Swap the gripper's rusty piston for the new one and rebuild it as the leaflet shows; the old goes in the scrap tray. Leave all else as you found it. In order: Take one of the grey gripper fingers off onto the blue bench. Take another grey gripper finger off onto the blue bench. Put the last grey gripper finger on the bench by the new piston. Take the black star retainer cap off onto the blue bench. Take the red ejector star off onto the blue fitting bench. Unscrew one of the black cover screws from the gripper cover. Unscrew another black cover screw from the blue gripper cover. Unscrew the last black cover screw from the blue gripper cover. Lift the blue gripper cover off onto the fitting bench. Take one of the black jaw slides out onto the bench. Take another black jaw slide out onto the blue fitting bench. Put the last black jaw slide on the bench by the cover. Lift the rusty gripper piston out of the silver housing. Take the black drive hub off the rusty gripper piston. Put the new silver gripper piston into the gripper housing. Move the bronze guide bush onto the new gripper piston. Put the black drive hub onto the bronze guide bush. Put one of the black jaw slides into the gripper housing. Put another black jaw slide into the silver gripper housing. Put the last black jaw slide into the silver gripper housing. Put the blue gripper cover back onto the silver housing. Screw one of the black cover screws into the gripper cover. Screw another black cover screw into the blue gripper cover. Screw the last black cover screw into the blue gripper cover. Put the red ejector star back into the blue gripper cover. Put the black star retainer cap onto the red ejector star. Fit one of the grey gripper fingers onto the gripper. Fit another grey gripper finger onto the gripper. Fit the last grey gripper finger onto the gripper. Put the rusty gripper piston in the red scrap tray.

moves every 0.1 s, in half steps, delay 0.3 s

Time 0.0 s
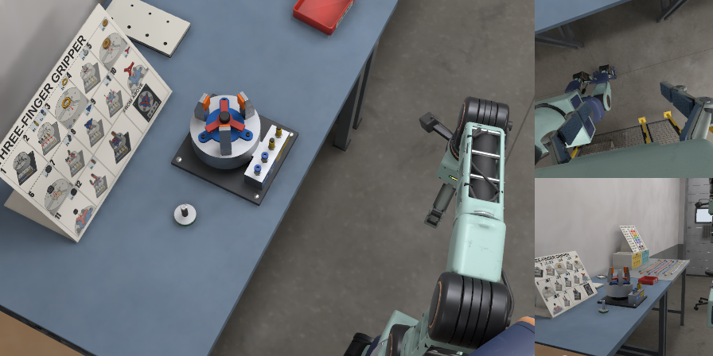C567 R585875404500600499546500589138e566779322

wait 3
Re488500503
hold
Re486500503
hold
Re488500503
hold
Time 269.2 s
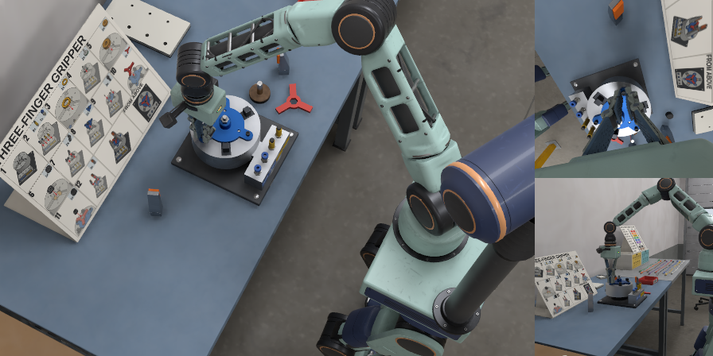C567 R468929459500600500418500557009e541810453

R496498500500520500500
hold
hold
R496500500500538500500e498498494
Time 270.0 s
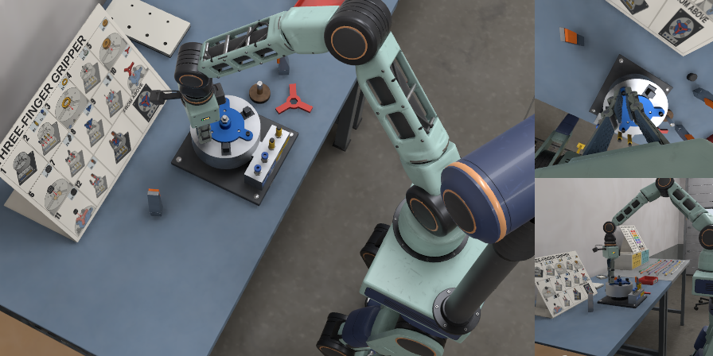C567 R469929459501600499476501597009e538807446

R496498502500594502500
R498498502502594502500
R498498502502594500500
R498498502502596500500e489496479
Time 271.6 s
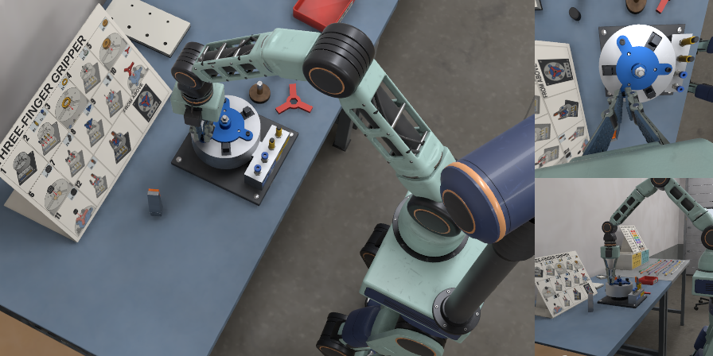C567 R468929459501600500595499468008e529803429

R498500500502548500500
R498500502500536500500
R500500502500534500500
R500500502502534500500
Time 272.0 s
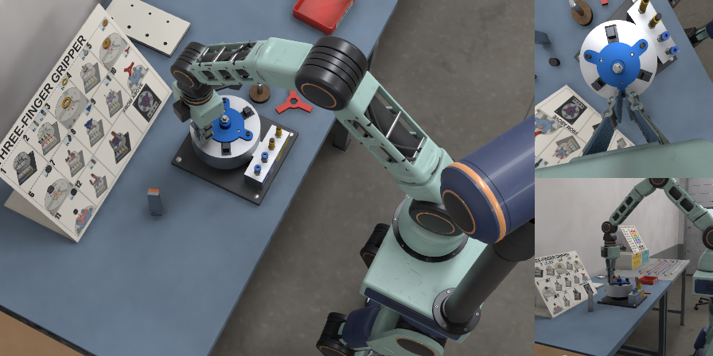C567 R468929459501600500558499419009e526803423

R500500502502538500500
R500500502500560500500
R500500502500578500500
R500500502500558500500
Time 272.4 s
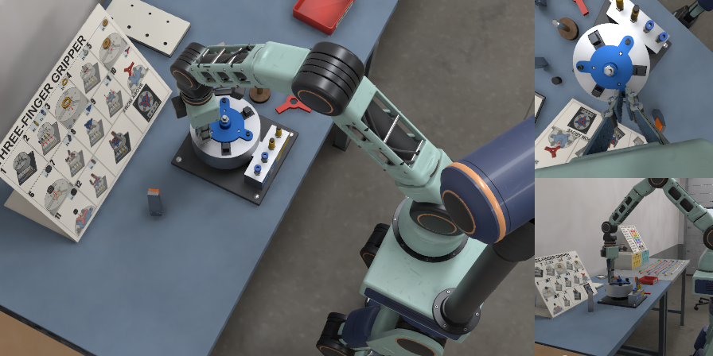C567 R468929459501600500535500406008e525803421

R500500502502524500500
R500500502
hold
R500500502500500500514
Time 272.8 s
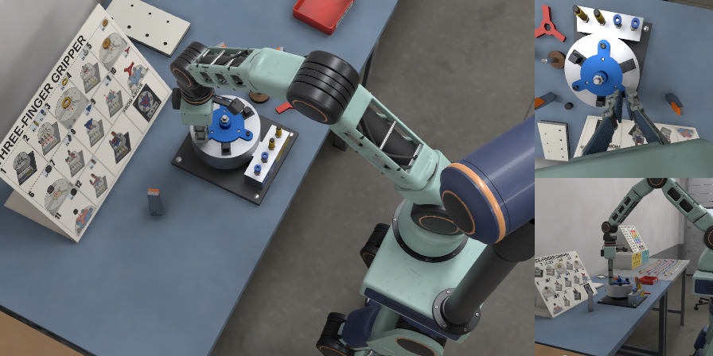C567 R468929459501600500493500400009e523804418

R500500502500500500507
hold
hold
R500500498500492500500
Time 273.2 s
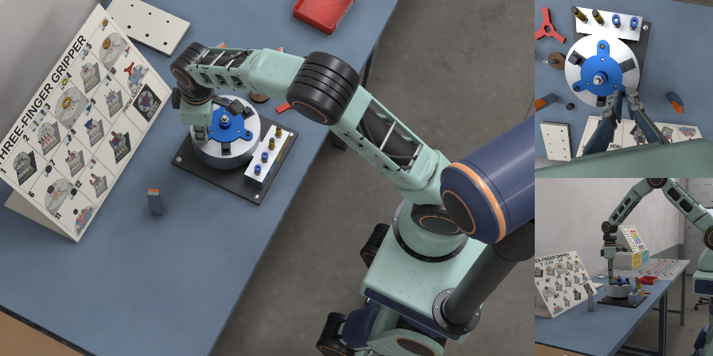C567 R468929459501600500492500400014e523804417

R500500498500454500500e511496519
R500500500500412500500
R500500502500394500500
R500500500500390500500
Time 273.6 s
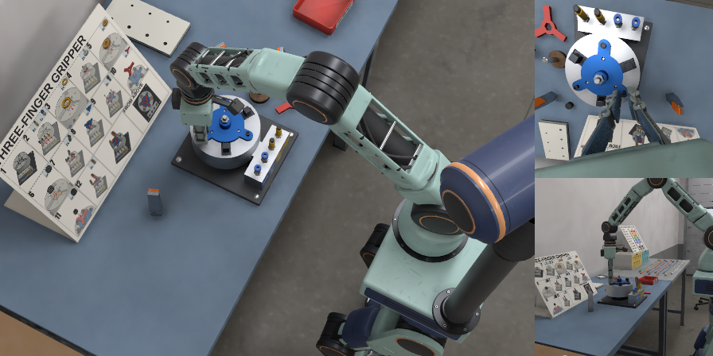C567 R468929459501600500499500400016e523804417

R500500500500388500500
R500500500498390500500
R500500500498390500500
R500500500500390500500
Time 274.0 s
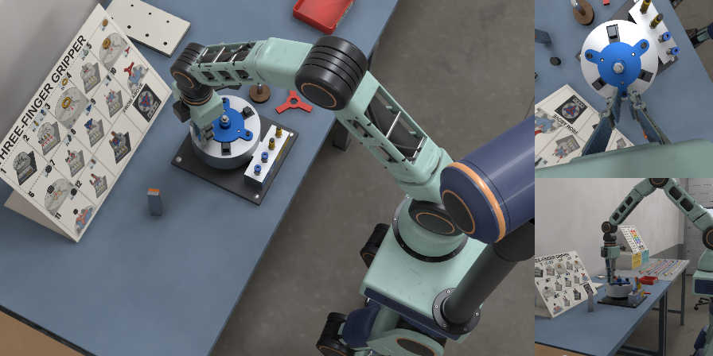C567 R468929459501600501570500429016e526803423

R500500500500390500500
R500500500500390500500e519504537
R500500500498388500500
R500500500498390500500
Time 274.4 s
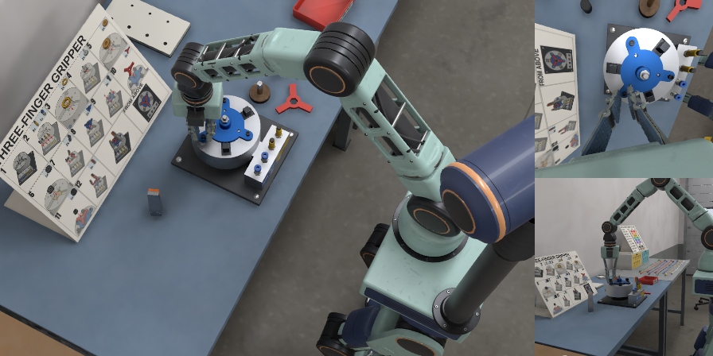C567 R468929459501600500600499503016e530803430

R500500498500390500500
R500500500500390500500
R500500500500390500500
R500500500500390500500
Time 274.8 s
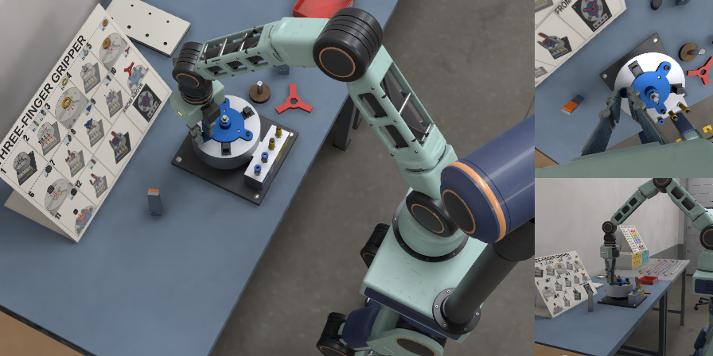C567 R468929459501600500565500576016e533804437

R500500500500388500500e519514537
R500502500500390500500
R500502502498390500500
R502500500500390500500
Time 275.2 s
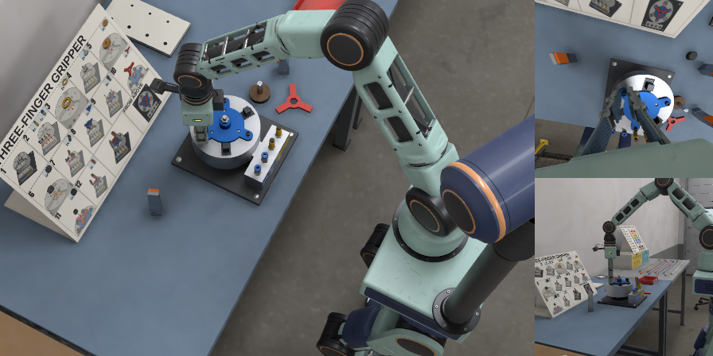C567 R468929459500600500488500599016e536806443

R500500500500390500500
R500500498500388500500
R500500500500390500500e517526537
R500500500500390500500
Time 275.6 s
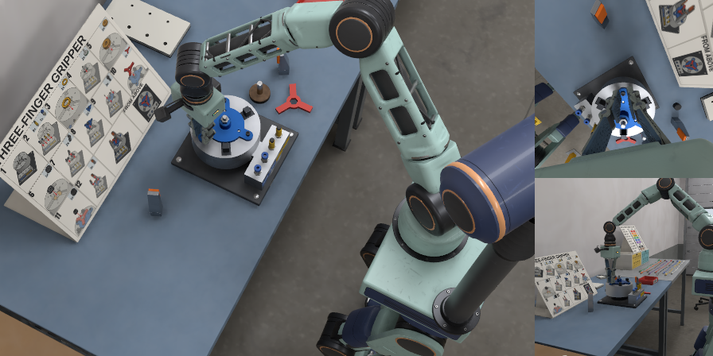C567 R468929459500600500419500559016e540809451

R500500500500390500500
R500500500500388500500
R500500500500390500500
R500500502500396500500
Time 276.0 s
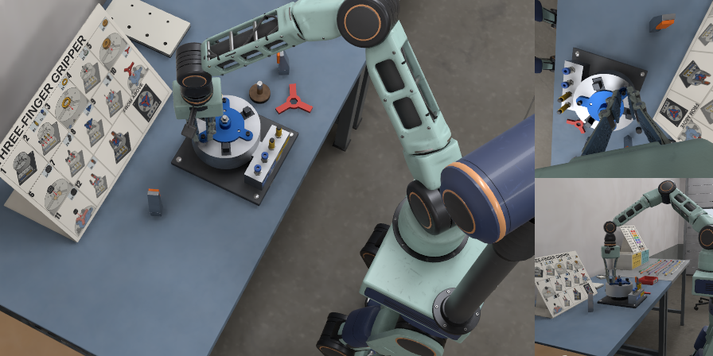C567 R468929459500600500402500479016e543814458

R500502500500436500500
R500502500500476500500
R500500498
hold
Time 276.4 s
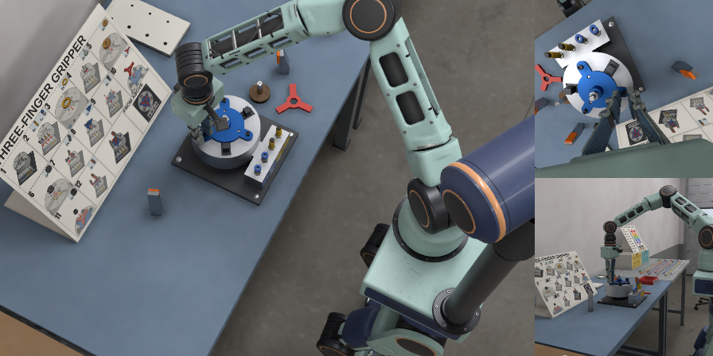C567 R468929459500600500444500417016e546819464

R500500500500502500484
hold
hold
hold
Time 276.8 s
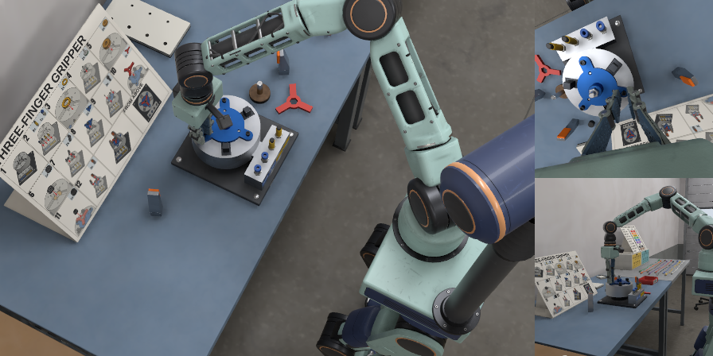C567 R468929459500600500447500415015e546820464

R500500500500506500500
R500500500500538500500e498496496
R500500500500574500500
R500500500500592500500
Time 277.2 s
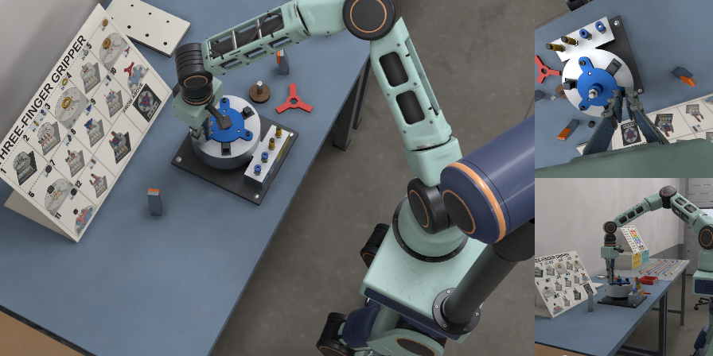C567 R468929459500600500446500416009e546820464

R500500500500594500500
R500500500500500500500
hold
hold
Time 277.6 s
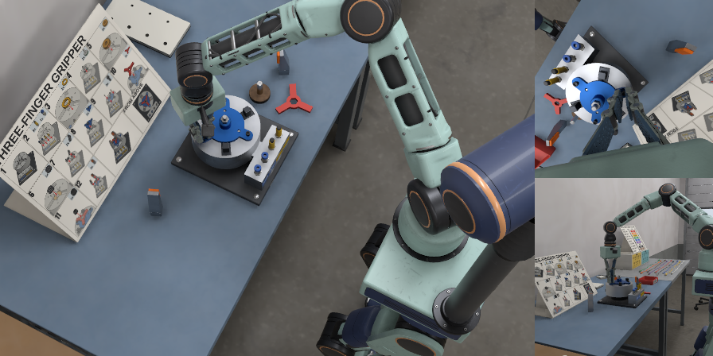C567 R468929459500600500410500456009e545817461

hold
hold
R500500500500506500500
R498500500500540500500
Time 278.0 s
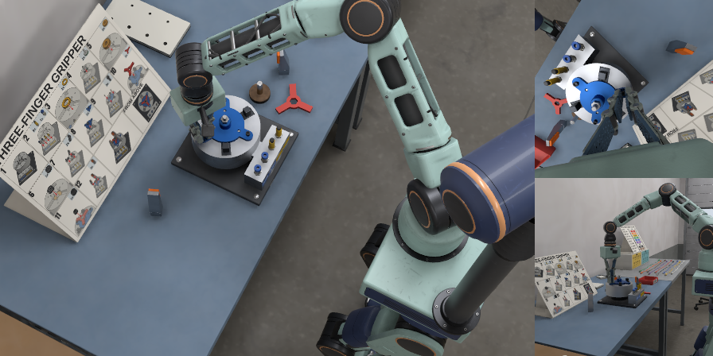C567 R468929459500600500415500448008e545817461

R498500500500576500500
R500500500502592500500
R500500498502594500500e488482475
R498500498500594500500
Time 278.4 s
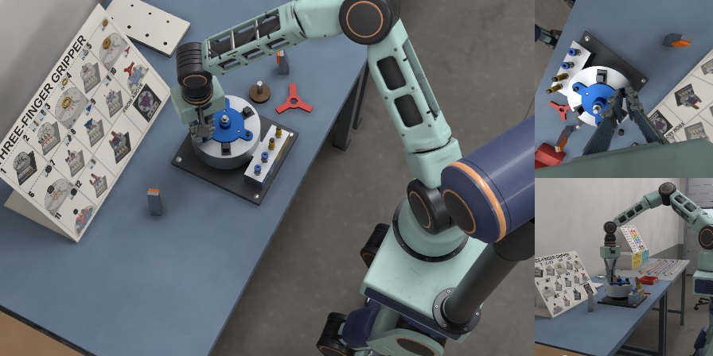C567 R468929459500600499406500466009e544816460

R498500500500594500500
R498500500500594500500
R498500500500596500500
R498500500500596500500
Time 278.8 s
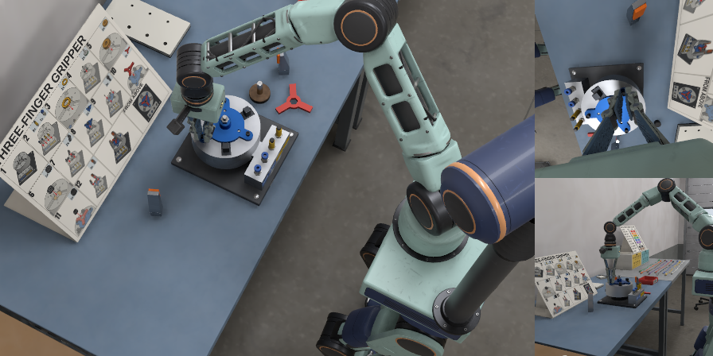C567 R468929459500600500406500534008e542812455

R498500502500596500500
R500500502502596500500
R500500502502588500500
R500500502500556500500
